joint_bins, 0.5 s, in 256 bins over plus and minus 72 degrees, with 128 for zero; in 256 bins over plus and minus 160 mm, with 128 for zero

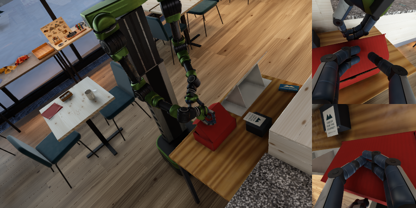R joints -9 8 82 66 -74 79, 558 3 994, 26 43 -86, 10 -90 -42, 0, tips 0 -4 145, 12 5 146, -12 5 146. L joints -27 -21 101 71 -35 27, 456 -16 1009, 86 -29 -42, -32 -95 0, 15, tips 0 16 145, 12 -16 147, -12 -15 147. Torso joints 820. Base. Camera 1296 -563 2102, -70 25 -66, 56 77 -30

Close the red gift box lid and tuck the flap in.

128 125 129 129 129 126 0 128 128 128 128 128 128 128 128 128 128 132 112 146 130 106 30 128 128 128 128 128 128 128 128 128 128 128 128 128
